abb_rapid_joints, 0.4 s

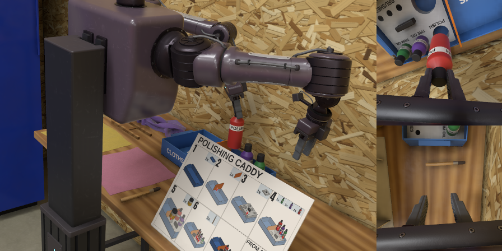R joints 103 65 -112 100 -72 14 34, 472 -312 221, 0 21 -98, 100 0 0, 40. L joints 90 22 -96 92 -69 -11 123, 539 6 224, 26 -17 -95, 57 82 0, 24. Torso joints 880. Base. Camera -707 -1033 846, 64 66 -39, 74 -67 8
T_ROB_R: MoveAbsJ [103.1,65.3,-112.2,99.6,-72.1,13.5,34.5], vmax, fine, tool0;
T_ROB_R: g_MoveTo 39.8;
T_ROB_L: MoveAbsJ [89.5,22.4,-95.6,91.7,-69.1,-11.1,123.0], vmax, fine, tool0;
T_ROB_L: g_MoveTo 24.2;
Set_torso [879.9];
Set_base [0.0,0.0,0.0];

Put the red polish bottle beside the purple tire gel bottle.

T_ROB_R: MoveAbsJ [103.1,65.4,-112.2,99.6,-72.0,13.5,34.4], vmax, fine, tool0;
T_ROB_L: MoveAbsJ [86.2,21.9,-97.8,89.9,-65.1,-13.6,120.9], vmax, fine, tool0;
T_ROB_L: g_MoveTo 0.0;
